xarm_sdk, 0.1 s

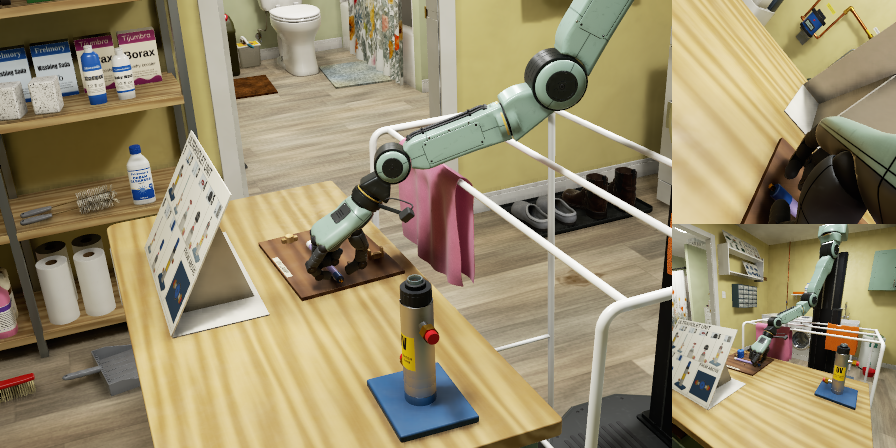R 679 -187 22, 0 -20 -98, 100 3 0, 16, tips 22 32 129, 23 81 130, 8 52 90, -13 48 79. Camera 1108 1253 830, -26 -87 -42, -94 32 -8
arm.set_servo_cartesian([679.3, -186.7, 22.4, -179.8, 11.7, 92.0])
arm.set_gripper_position(116)
arm.move_thumb(22.3, 31.8, 129.0)
arm.move_index(22.9, 80.9, 130.3)
arm.move_middle(7.9, 52.3, 89.8)
arm.move_ring(-13.2, 48.4, 79.4)

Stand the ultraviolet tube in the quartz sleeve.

arm.set_servo_cartesian([678.9, -188.0, 10.7, -180.0, 11.8, 91.9])
arm.set_gripper_position(113)
arm.move_thumb(22.1, 31.5, 128.7)
arm.move_index(23.0, 80.3, 130.3)
arm.move_middle(7.9, 51.8, 89.9)
arm.move_ring(-13.2, 48.3, 79.3)
